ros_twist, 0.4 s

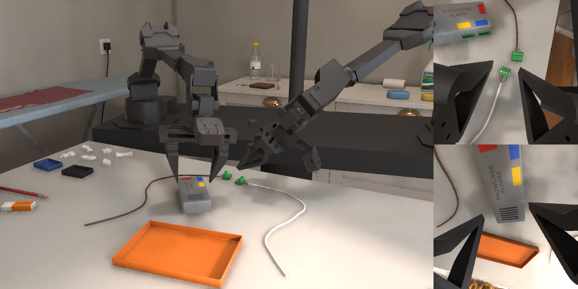R 523 -127 862, 7 -8 -99, -51 86 -11, 66. L 399 -51 853, -4 -67 -74, -100 7 0, 38. Camera 1199 126 1172, -91 -28 -32, -29 96 -1

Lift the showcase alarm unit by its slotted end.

right_twist: {linear: {x: 0.001, y: 0.009, z: -0.031}, angular: {x: 0.13, y: 0.12, z: -0.10}}
right_gripper: {position: 0.066}
left_twist: {linear: {x: -0.012, y: 0.002, z: -0.028}, angular: {x: 0.04, y: 0.00, z: -0.20}}
left_gripper: {position: 0.038}
